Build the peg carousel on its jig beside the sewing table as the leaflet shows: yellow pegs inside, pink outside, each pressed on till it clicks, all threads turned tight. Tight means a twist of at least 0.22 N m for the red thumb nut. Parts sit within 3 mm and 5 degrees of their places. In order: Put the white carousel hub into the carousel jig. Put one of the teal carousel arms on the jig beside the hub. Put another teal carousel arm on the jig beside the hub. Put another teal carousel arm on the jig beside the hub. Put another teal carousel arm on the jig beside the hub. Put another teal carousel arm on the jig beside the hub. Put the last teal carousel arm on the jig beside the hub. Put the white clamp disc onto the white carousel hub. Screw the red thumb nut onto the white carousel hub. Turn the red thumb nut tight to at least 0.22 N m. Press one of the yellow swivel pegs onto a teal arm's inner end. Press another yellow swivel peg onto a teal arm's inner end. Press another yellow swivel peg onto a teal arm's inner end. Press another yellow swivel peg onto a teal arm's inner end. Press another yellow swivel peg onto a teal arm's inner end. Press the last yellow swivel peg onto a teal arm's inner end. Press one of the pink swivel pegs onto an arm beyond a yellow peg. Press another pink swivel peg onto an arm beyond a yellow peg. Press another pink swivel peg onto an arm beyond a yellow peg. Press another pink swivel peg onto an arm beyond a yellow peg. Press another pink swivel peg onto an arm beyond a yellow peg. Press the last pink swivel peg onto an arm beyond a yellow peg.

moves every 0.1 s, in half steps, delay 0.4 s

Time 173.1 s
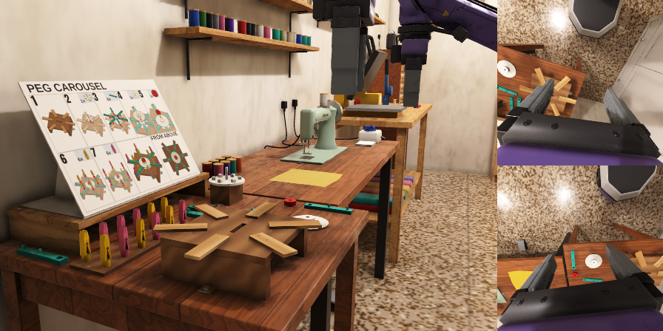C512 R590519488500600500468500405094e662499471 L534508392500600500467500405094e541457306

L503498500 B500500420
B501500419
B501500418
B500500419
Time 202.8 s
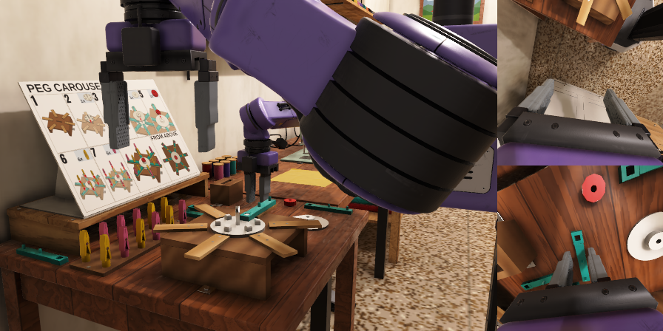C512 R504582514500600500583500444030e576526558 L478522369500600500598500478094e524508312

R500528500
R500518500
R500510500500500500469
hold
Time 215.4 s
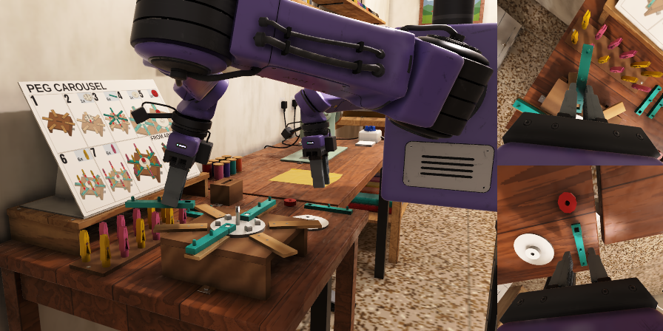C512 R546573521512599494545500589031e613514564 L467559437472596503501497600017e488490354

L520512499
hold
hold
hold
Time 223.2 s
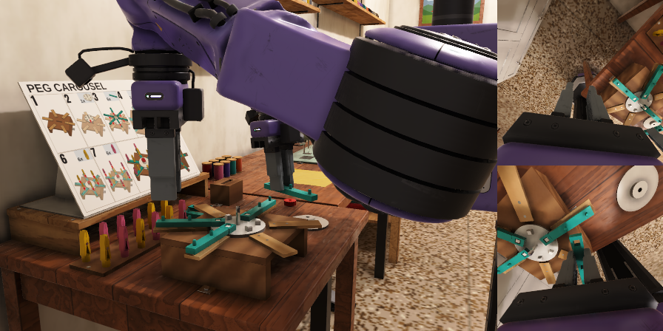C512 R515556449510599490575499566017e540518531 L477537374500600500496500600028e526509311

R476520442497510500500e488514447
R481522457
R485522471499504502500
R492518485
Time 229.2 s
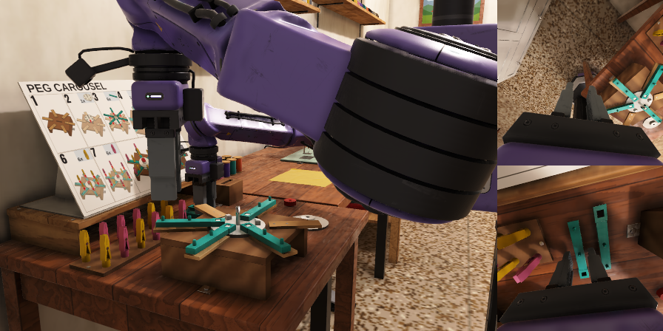C512 R472585503500600500543500590031e550540533 L477537374500600500496500600028e526509311

hold
hold
hold
R500502500
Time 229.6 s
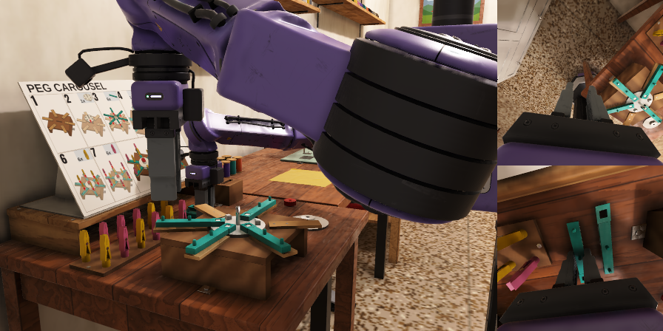C512 R472588502500600500543501590017e550540532 L477537374500600500496500600028e526509311

R500490500
R501476498e499496502
R504450490500508500500e495484503
R507430477500516500500e486474504
R510412458500526500500e479458506
R514406441501530498500e475450502
R519412424501534498500e470446495
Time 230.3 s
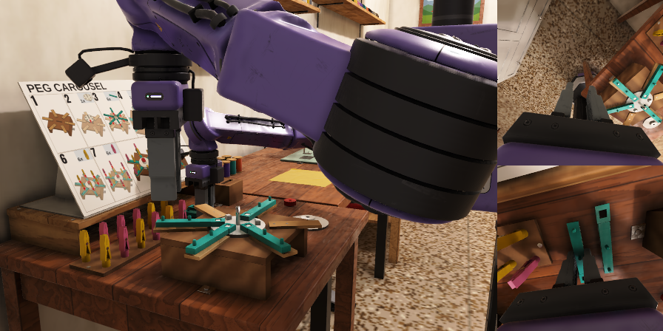C512 R472587502499600499543501590017e550540533 L477537374500600500496500600028e526509311

R525426408501534498500e468452485
R527448396498534499500
R528466392498532499500
R527484396498530499500
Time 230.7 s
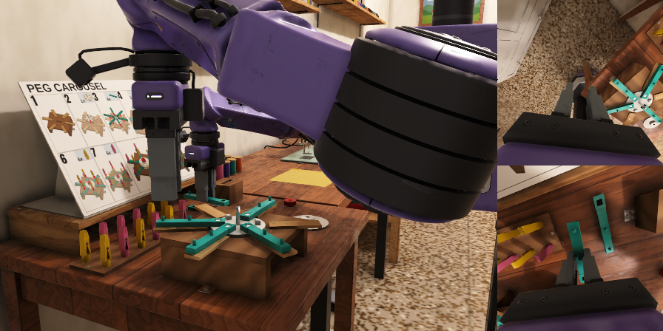C512 R473573496499600500554501584017e548534534 L477537374500600500496500600028e526509311

R523494403500528500500e473482464
R522500413500524500500e476488463
R520500422500522500500e480494465
R518502433498518499500
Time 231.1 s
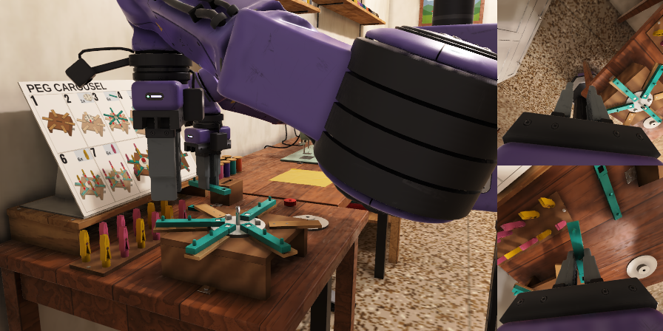C512 R477564482499600500568501573017e542527531 L477537374500600500496500600028e526509311

R514504444498516499500
R511508457
R508510467499506502500
R504508480
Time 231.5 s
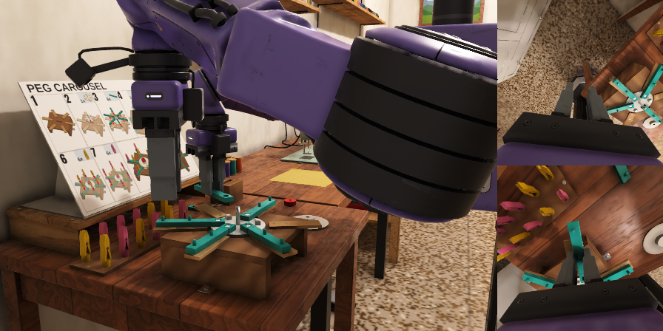C512 R481562465499600501580500560017e538524524 L477537374500600500496500600028e526509311

hold
hold
hold
R502508501500500497500
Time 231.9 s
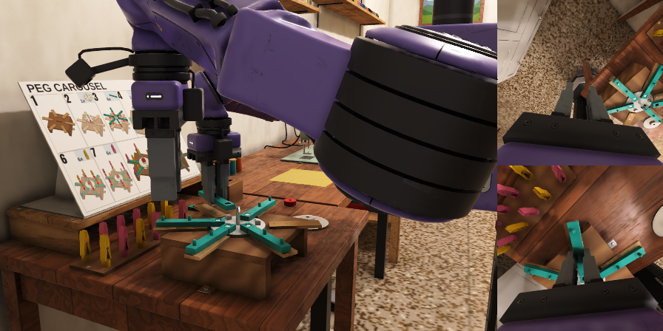C512 R483564456500600500584500554017e536523520 L477537374500600500496500600028e526509311

R503514500498500496500
R503516500
R500514500
R499512502
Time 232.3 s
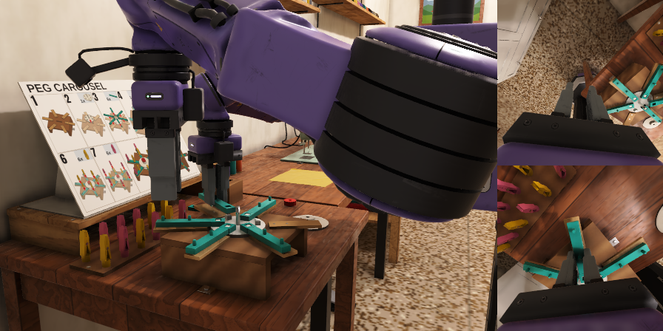C512 R484564455499600500584501554017e536524520 L477537374500600500496500600028e526509311

R499514502e503514497
R499518502e503514497
R499520502e503514497
Re501510496
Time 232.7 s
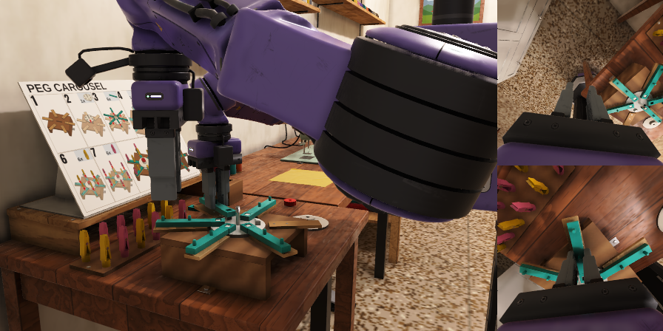C512 R484566455501600498584500554017e536525520 L477537374500600500496500600028e526509311

hold
hold
hold
R500504500
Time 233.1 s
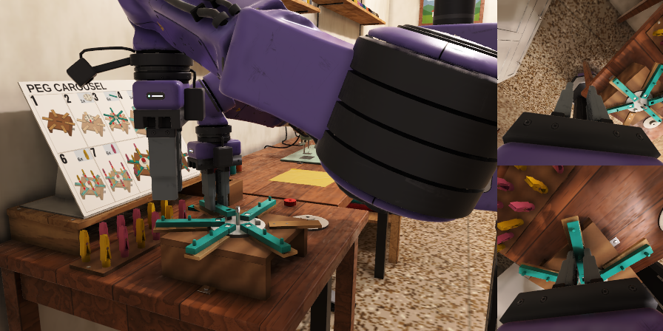C512 R484567455502600497584500554017e536526519 L477537374500600500496500600028e526509311

R500494500
R500488500
R500482500
R502484501
R502490501
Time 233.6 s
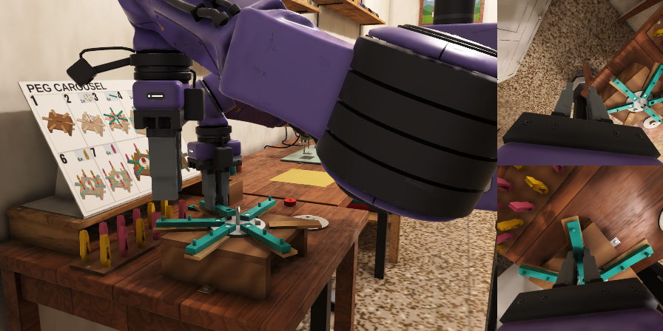C512 R484567455502600498584500554017e536526519 L477537374500600500496500600028e526509311

hold
hold
hold
hold
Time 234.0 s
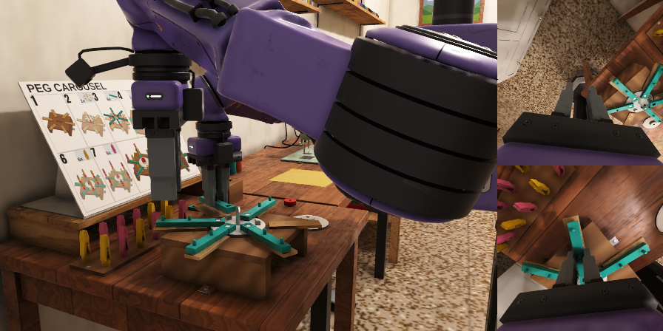C512 R484565455501600499584500554017e536524519 L477537374500600500496500600028e526509311

R499506502503500500500
R499510502
R499514502
R500514500
R500512500
R500512500e503514497
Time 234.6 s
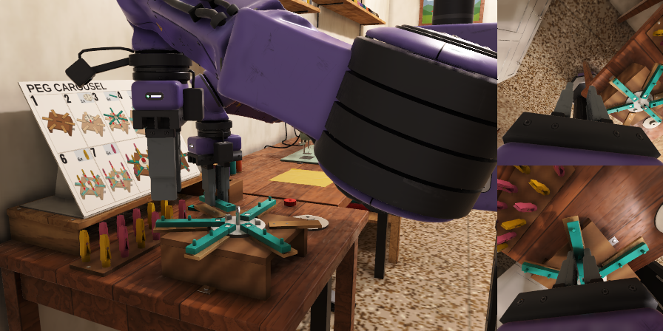C512 R484565455501600499584500554017e536524519 L477537374500600500496500600028e526509311

R500510500
R500510500
R500510500
R500510500498500499500
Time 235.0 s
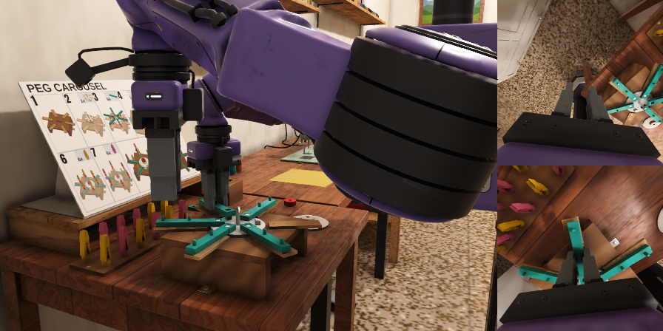C512 R484567455501600500584499554017e536525519 L477537374500600500496500600028e526509311

hold
hold
R500498500
R500488500
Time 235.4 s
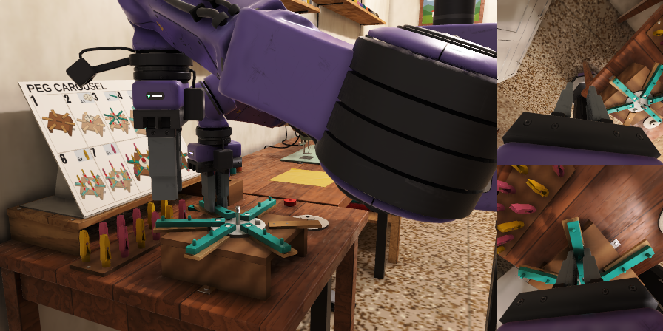C512 R484568455500600501584499554017e536526519 L477537374500600500496500600028e526509311

R500480500
R500476500
hold
R503492500
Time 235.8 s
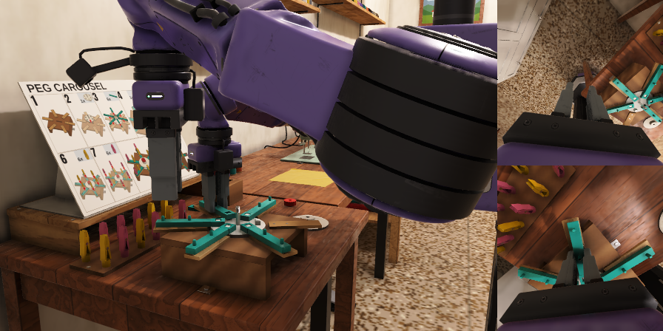C512 R484568455500600501584499554017e536526519 L477537374500600500496500600028e526509311

hold
hold
hold
R500506500503500500500
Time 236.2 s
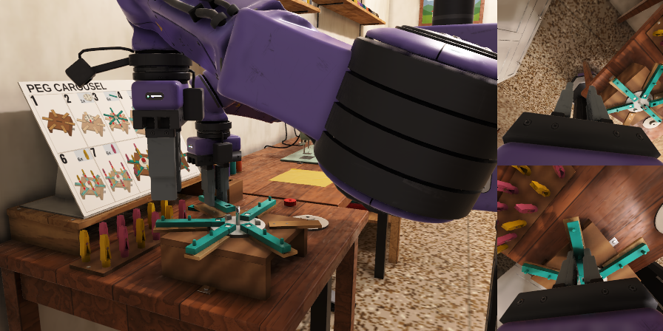C512 R484565455501600500584499554017e535524519 L477537374500600500496500600028e526509311

R499512502504500501500
R500514500e501514493
R500514500e501516493
R500512500e503512497
R500512500e501508498
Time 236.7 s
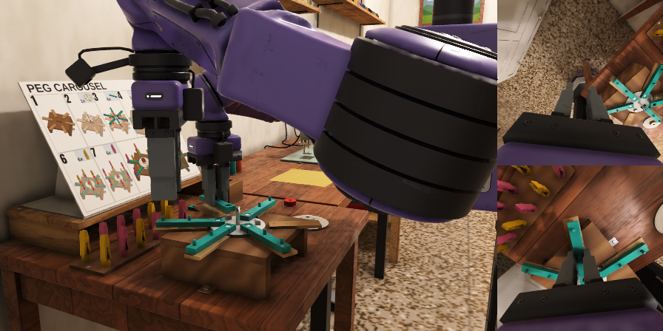C512 R484565455501600501584499554017e535523519 L477537374500600500496500600028e526509311

R500512500
R500512500
hold
hold
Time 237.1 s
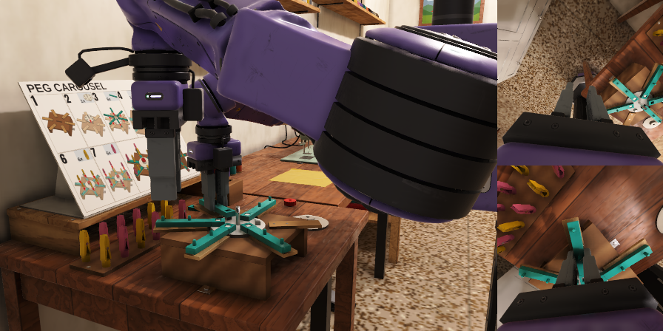C512 R484567455501600502584498554017e535525518 L477537374500600500496500600028e526509311

hold
R500498500
R500488500
R500480500
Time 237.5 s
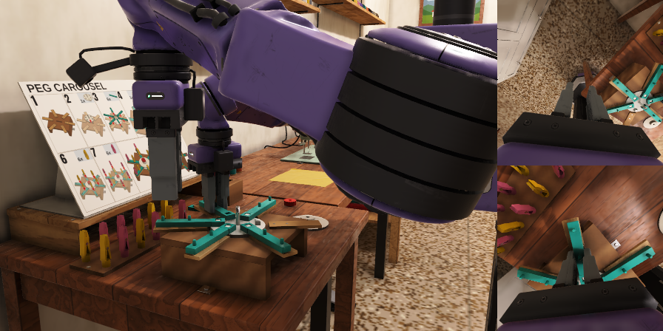C512 R483568455499600503584499554017e535526518 L477537374500600500496500600028e526509311

R500476500
R501482498
hold
hold
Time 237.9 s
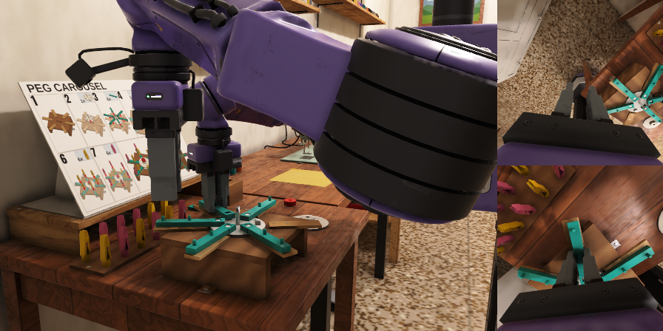C512 R483568455500600503584498554017e535525518 L477537374500600500496500600028e526509311

hold
R502506501501500498500
R502512501
R502516501500500497500
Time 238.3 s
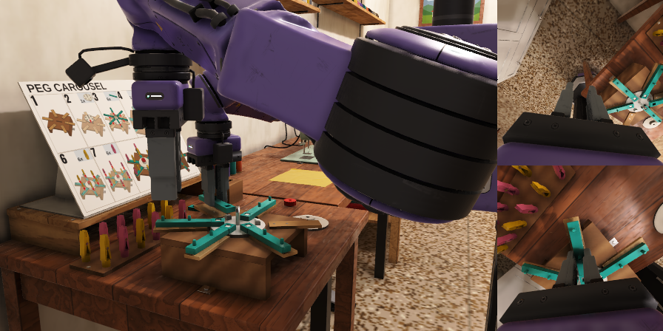C512 R484565455500600502584498554017e535523519 L477537374500600500496500600028e526509311

R500514500e503514497
R500512500e503514497
R500510500e503512497
R500512500
R500512500
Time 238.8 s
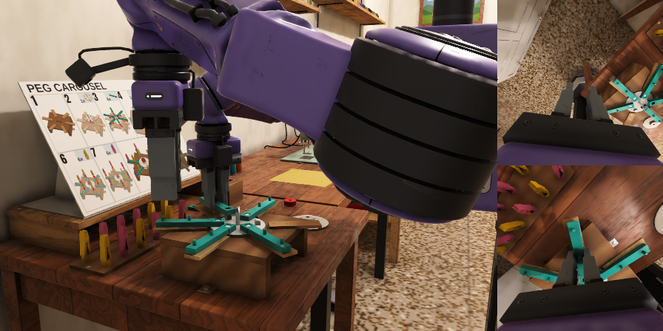C512 R484566455501600503584497554017e535523518 L477537374500600500496500600028e526509311

hold
hold
hold
R502498501
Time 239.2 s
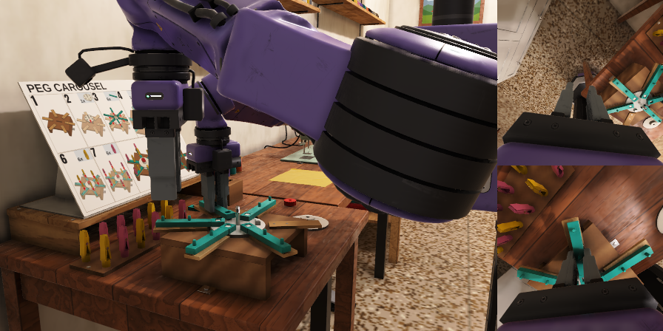C512 R484568455502600502584497554017e535525518 L477537374500600500496500600028e526509311

R502488501
R500482500
R500478500
R501484498
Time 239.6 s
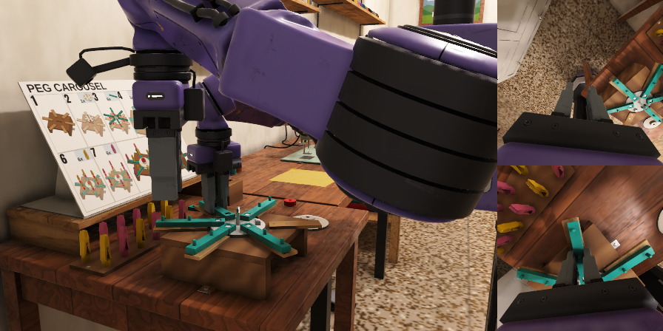C512 R483568455500600504584498554017e535525518 L477537374500600500496500600028e526509311

R500490500
hold
hold
hold
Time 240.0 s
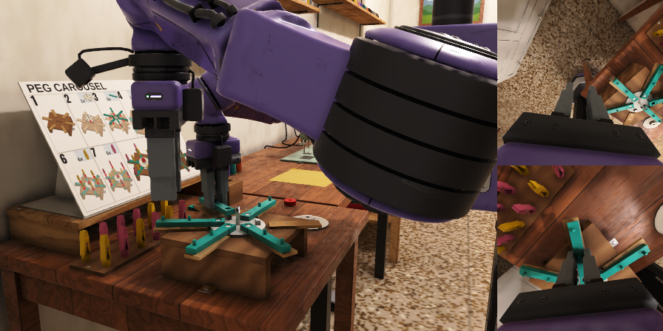C512 R484566455502600502584497554017e535524518 L477537374500600500496500600028e526509311

hold
R503502500503500503500
R503504500505500507500
R502506501
R500508500e501510498
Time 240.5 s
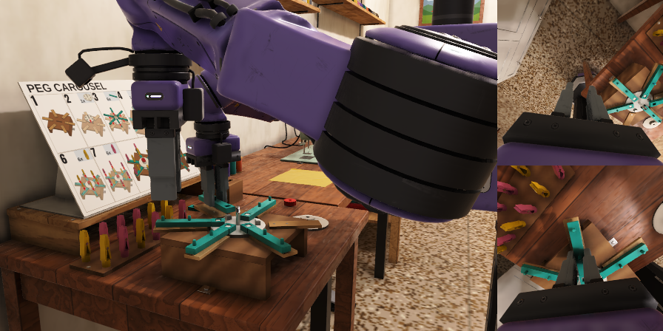C512 R483565455502600502584497554017e535523518 L477537374500600500496500600028e526509311

R500508500502502501500e503512497
R500508500
R500508500
R500510500
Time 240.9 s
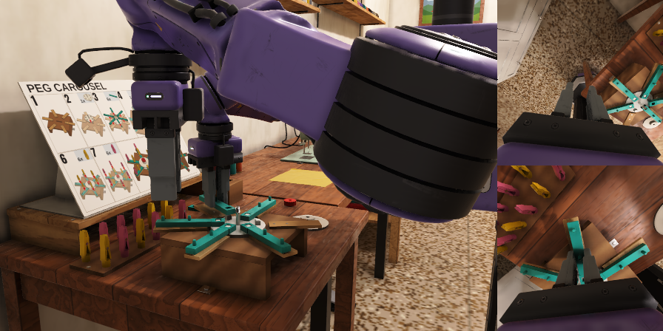C512 R484565455499600504584498554017e535523519 L477537374500600500496500600028e526509311

R500512500
R500510500
R500508500
hold
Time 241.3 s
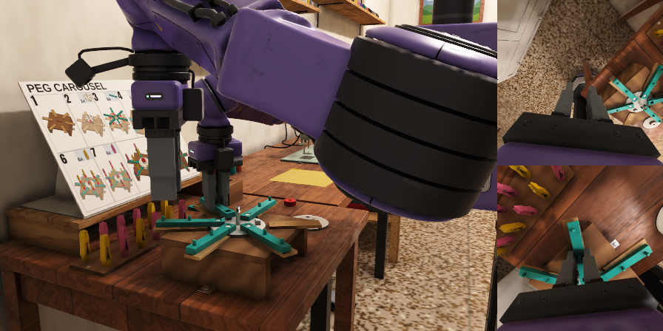C512 R484567455499600505585498553017e535524518 L477537374500600500496500600028e526509311

hold
R502502501500500500514
hold
R500500500
